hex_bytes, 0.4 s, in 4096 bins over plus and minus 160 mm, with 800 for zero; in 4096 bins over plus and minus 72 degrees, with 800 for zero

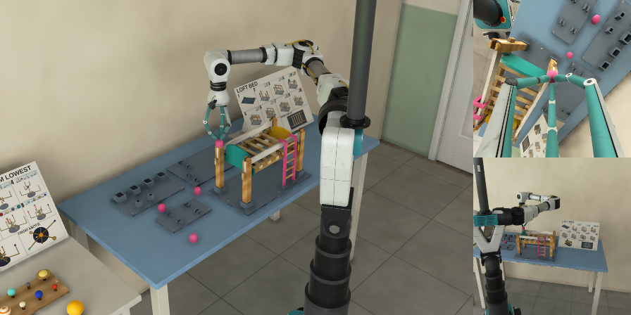R -66 1039 1865, 0 100 0, -71 0 71, 10, tips 0 -11 199, 10 6 199, -10 6 200. Base. Camera 1296, 0 52 85, 100 0 0

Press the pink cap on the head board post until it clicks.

7FD8028A8800800800F23800800800800800800800800800800800800
